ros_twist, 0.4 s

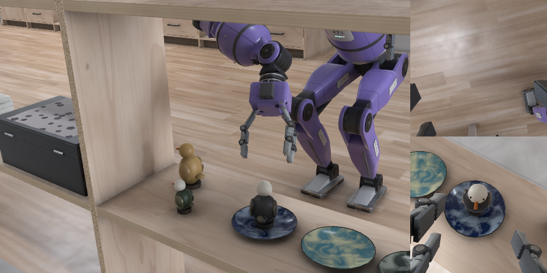R 848 159 142, 63 29 -72, 36 -93 -5, 91. L 566 399 314, 0 0 -100, 0 -100 0, 128. Camera 1732 721 615, -71 -60 -38, -62 78 -6

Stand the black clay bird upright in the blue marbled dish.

finished: true
